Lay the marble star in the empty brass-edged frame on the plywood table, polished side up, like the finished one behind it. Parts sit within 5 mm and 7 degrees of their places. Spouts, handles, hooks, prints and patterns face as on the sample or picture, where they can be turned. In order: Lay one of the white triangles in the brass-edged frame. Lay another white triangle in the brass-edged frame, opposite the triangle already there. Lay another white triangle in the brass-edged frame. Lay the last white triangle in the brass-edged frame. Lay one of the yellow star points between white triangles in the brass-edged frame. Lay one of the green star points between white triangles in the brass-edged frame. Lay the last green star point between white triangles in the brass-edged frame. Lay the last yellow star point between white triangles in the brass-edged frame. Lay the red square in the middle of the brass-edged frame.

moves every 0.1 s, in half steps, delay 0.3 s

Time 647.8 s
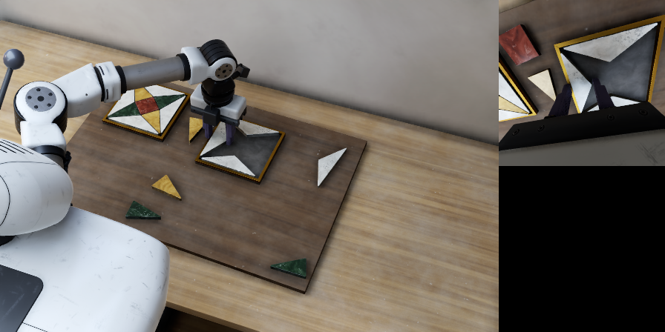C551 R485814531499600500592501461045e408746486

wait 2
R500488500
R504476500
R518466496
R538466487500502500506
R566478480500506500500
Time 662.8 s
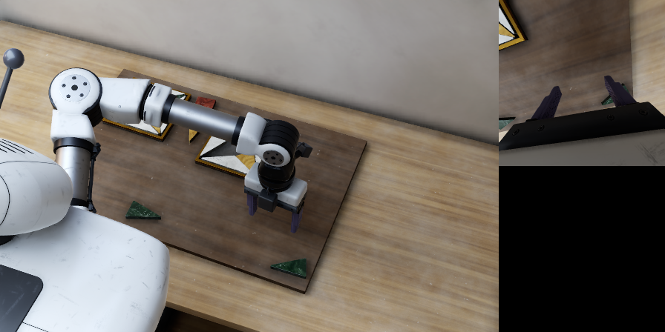C551 R515808468499600501592501460082e428738486

R509510468498482500500
R504506486500492500500
hold
hold
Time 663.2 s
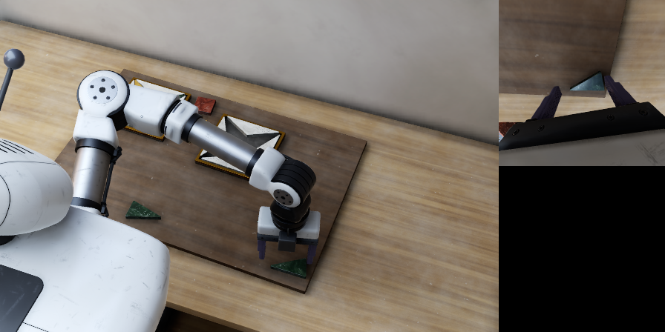C551 R520812451499600501600501491082e439740486

hold
hold
R502506500
R504514498
R504518498500502500500
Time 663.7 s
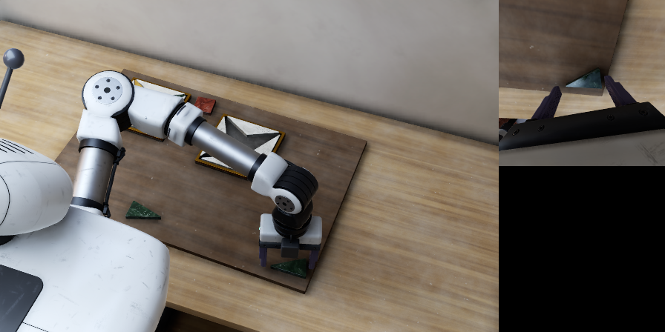C551 R521812449499600501600501495082e441740486

R502518500500502500481
R500512500
R500506500
hold
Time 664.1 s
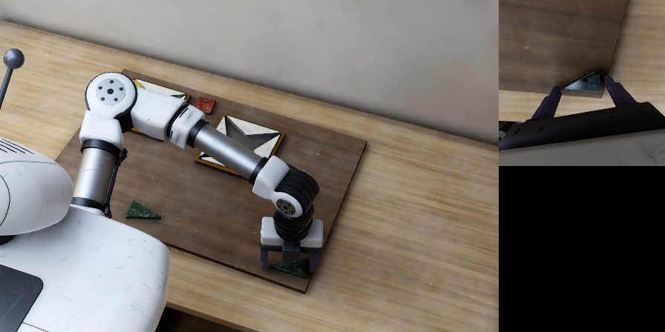C551 R521815449499600501600501494082e441741486

hold
hold
hold
R500500500500500500492
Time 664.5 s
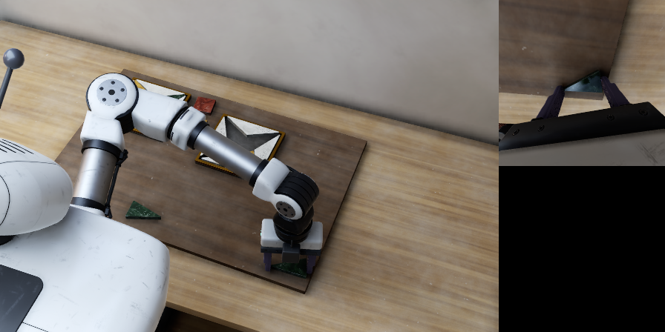C551 R521816449499600501600501494069e442742487

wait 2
R500488500
R498474504
R490464520500496500500
R481464538500492500500
R468470567500488500500
R454480587500484500500
R446490605500482500500
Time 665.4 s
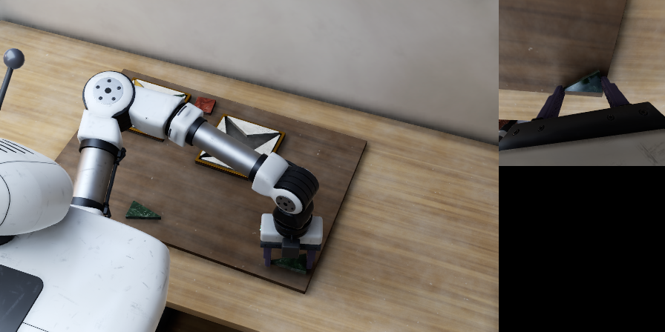C551 R521812450499600501600501495069e440740486

R443496613500480500500
R441500617500480500500
R441500619500480500500
R441500619502480500500
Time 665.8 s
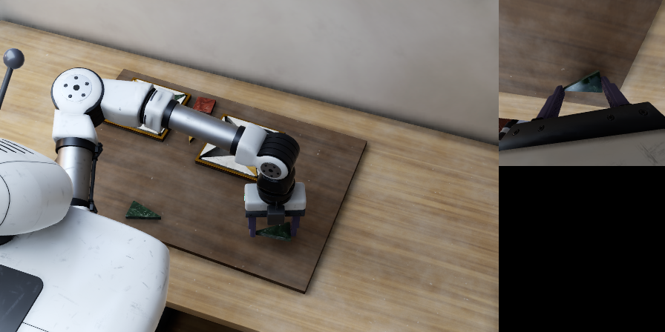C551 R512807467499600501600501505069e425738486

R441500617502478500500e450516493
R441498617502478500500
R443500613500480500500
R448506599502484500500
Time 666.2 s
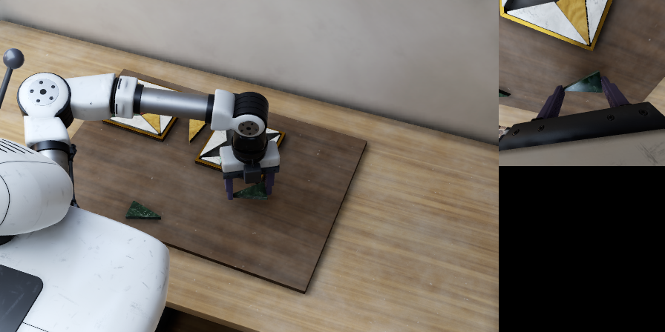C551 R500807491499600500598501519069e411740485

R460510579502486500500
R473510555502490500500
R485508532
R494506512500498500500
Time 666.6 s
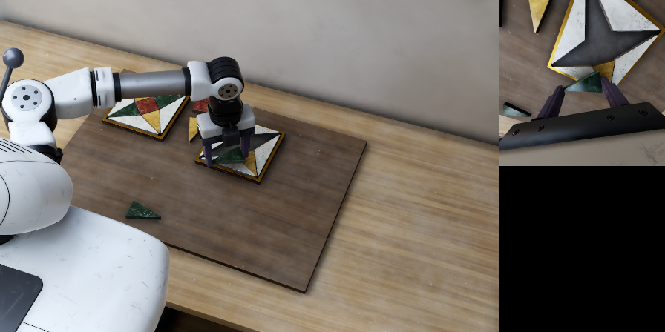C551 R488808513500600500595500533069e404743484

hold
hold
hold
hold
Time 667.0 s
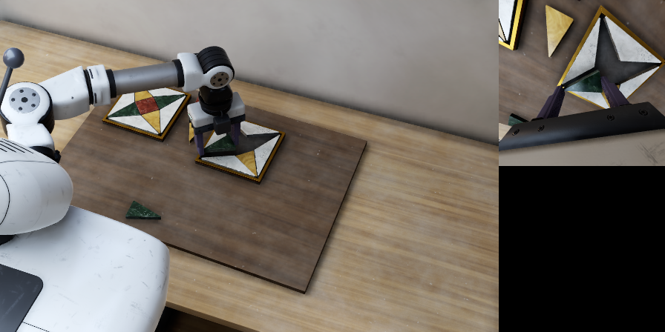C551 R484809521499600501593500537069e403745484

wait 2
R498506502
R494512502
R492514500
R492512498
R494510498
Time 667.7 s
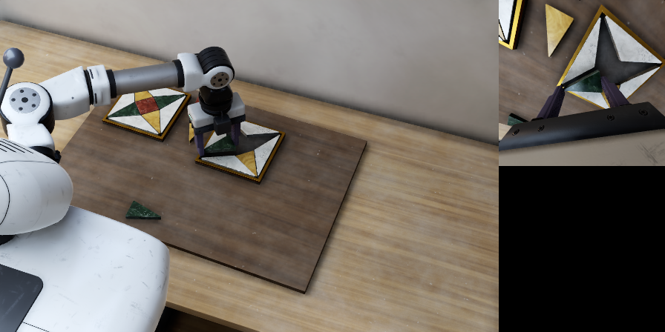C551 R484810521499600501593500537069e403745484

R496508498
R498510498
R498512500500500500510
R500508502500500500507
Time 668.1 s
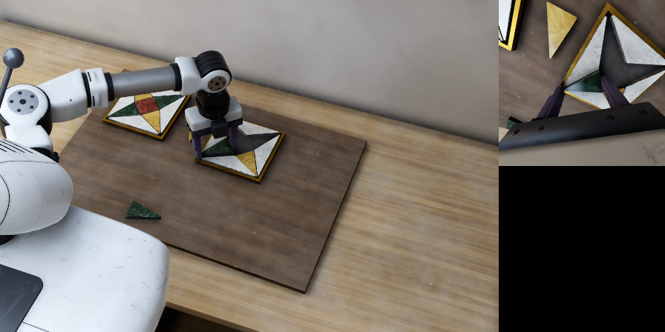C551 R483812521500600500593500537069e401746484

hold
R500500500
hold
hold
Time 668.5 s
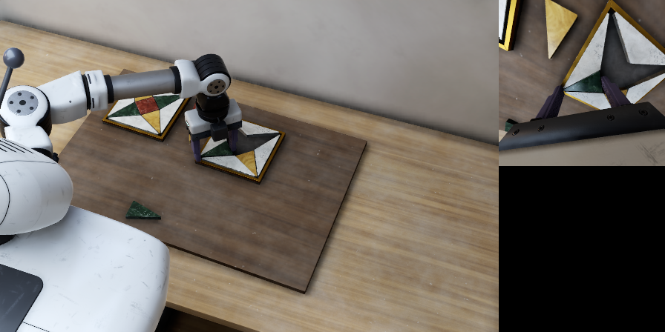C551 R483814521500600500593500537078e401747484

hold
hold
R500488500
R498476498
R488466484500508500500
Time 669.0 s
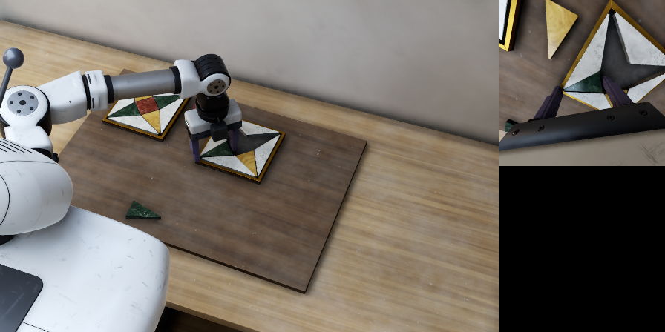C551 R483814521499600500593500537076e401747484

R471466467500516500506
R451476445500528500500
R434490428500536500500
R424498414500544502500
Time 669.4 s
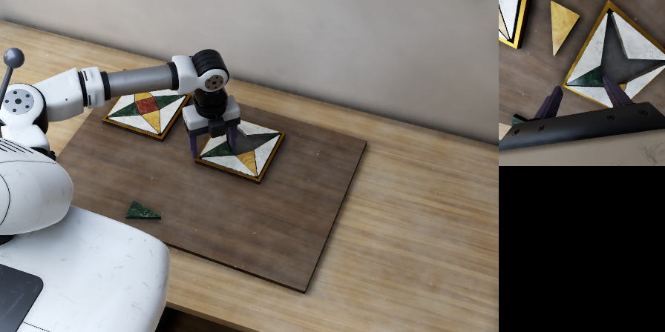C551 R481809519499600501594500534076e400745483

R418502406500548502500
R414506404498548500500e404512434
R416514406498548500500e408520430
R426518418498542500500e422520434
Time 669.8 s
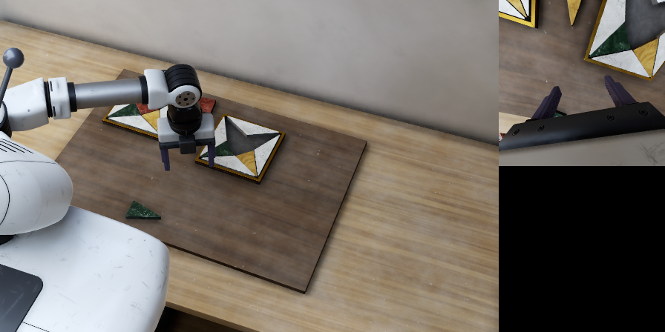C551 R468807504499600501600501508082e386742475

R442518431498534500500e441516443
R461514455498522500500e461514461
R477510475500514500500
R490506490
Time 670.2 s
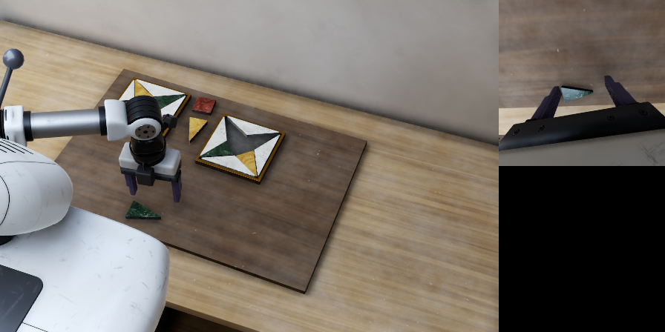C551 R452810486500600501597501477082e367745462

hold
hold
hold
hold
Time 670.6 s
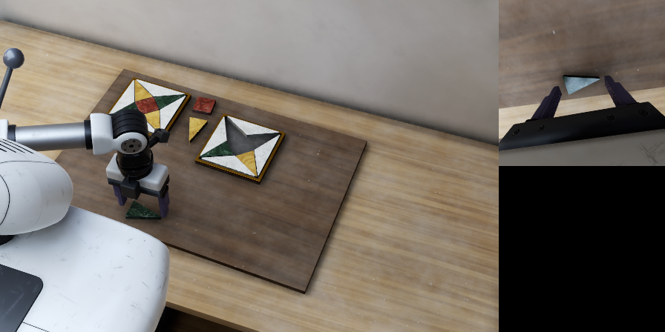C551 R447812481500600501595501469082e361747455

R500508498
R500516496
R500522498
R498522500500500500481
R500516500
R500508498
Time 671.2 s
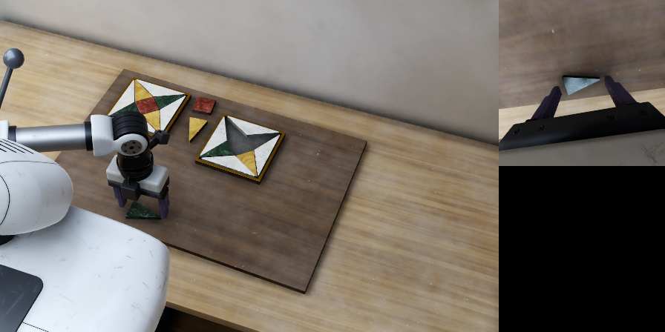C551 R447813481500600501595501469082e361747456

R500502500
hold
hold
hold
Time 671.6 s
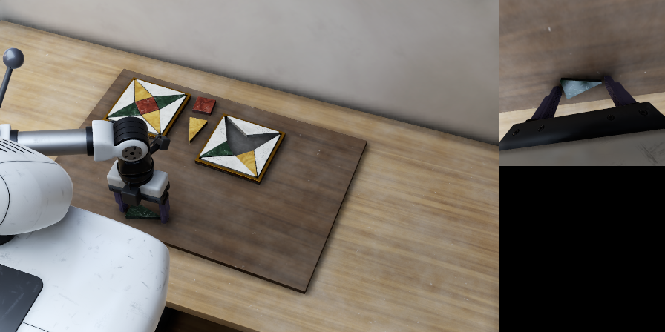C551 R447816481500600501595501469082e361749456

hold
hold
hold
R500488500
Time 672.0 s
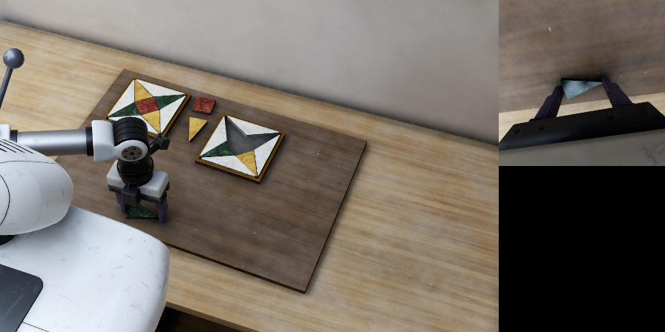C551 R447816481500600501595501469069e361749456

R504474502500500500492
R516464514500496500500
R535464527500490502500
R557472547500482502500
R575482562500474500500
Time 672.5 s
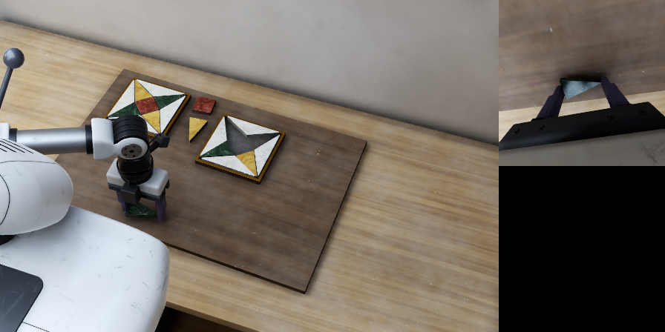C551 R447814481500600501595501469069e361748456

R590492574500470498500
R598498580500468500500
R602500582500468500500
R602502584502468500500e605508562
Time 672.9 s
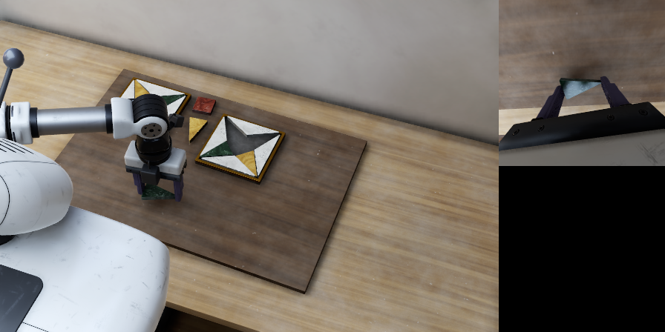C551 R458808490499600501598501481069e372743465

R600502584502468500500
R600502584502466500500
R600502584502466500500
R598502582502468498500
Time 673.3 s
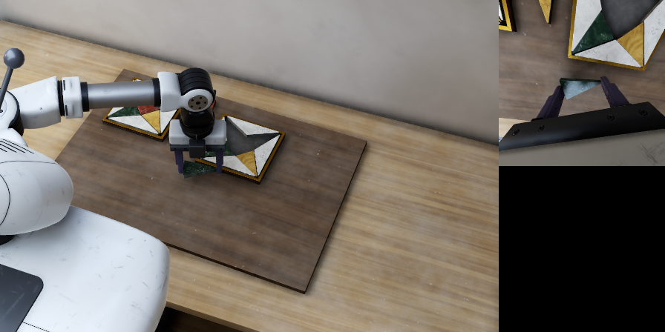C551 R478808506499600500600501503069e393743479

R586508572502472498500
R567514558502478500500
R545514539502486500500
R525510523502492500500
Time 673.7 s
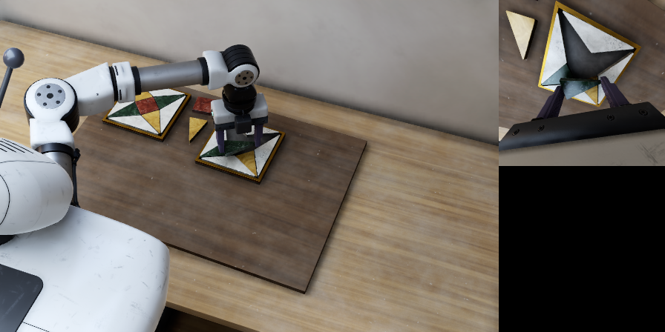C551 R499808522499600500597501526069e416745487

R510506510
R504502504500498500500
hold
R498500500
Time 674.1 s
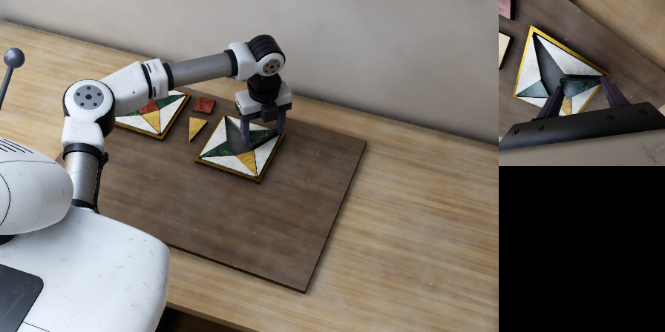C551 R509810531499600500593501537069e430748489

hold
hold
hold
hold
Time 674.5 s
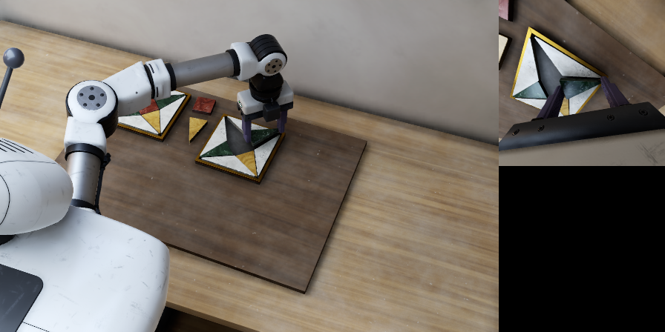C551 R510811531499600500593501538069e431749489

R500502502
R504506502
R506510502
R506510502
R502510502
R500510500
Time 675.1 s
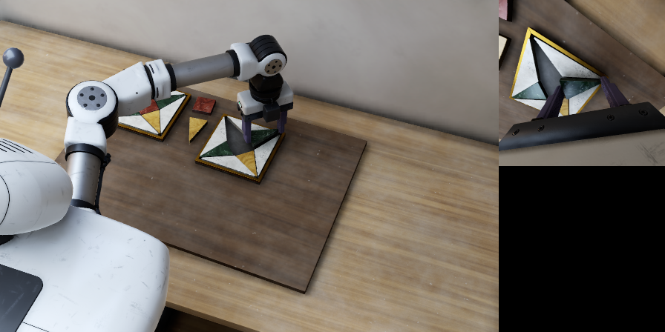C551 R510811532499600500593501538069e431749489

R500512500500500500510
R500508502500500498507
R500508500
hold
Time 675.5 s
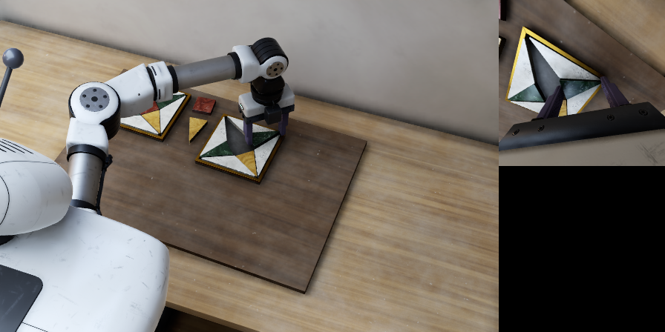C551 R510813532499600500593501538069e432750489

hold
hold
hold
hold
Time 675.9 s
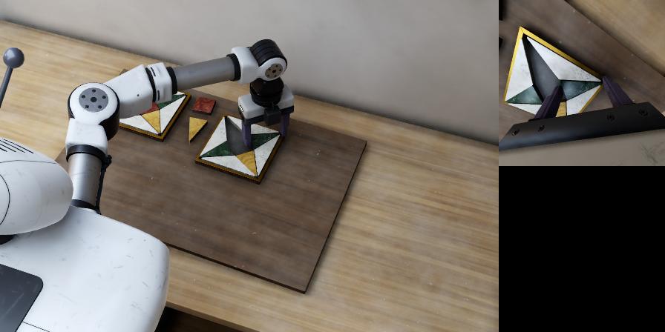C551 R511814532500600500593500538076e431751489

R500488500
R496476502500498502500
R480466504500486500500
R458464507500472500506
R426474514500452500500
R402490516500436500500
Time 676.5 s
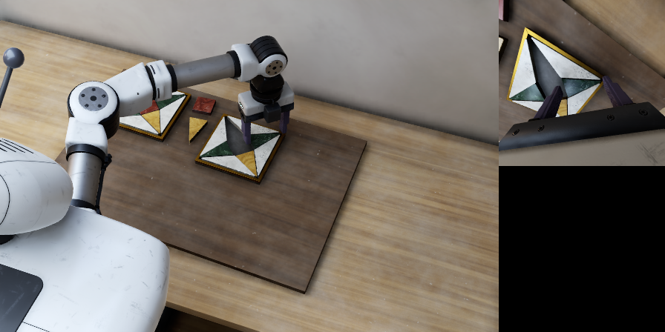C551 R510811532499600501592500539076e431750489

R382506521500422500500
R376512521498420500500
R390516519498428500500
R412518514500442500500
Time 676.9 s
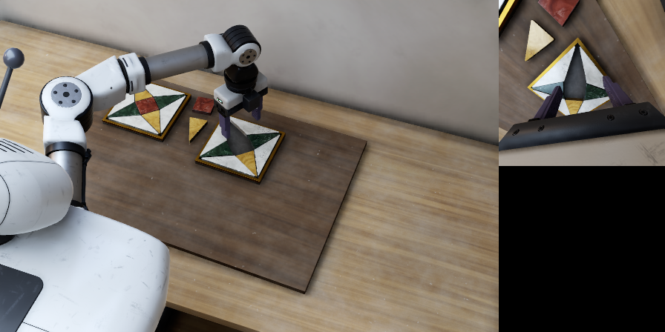C551 R494807535500600501572500569076e420745488

R442514509500460500500e460506489
R466508507500476500500
R486506502
hold
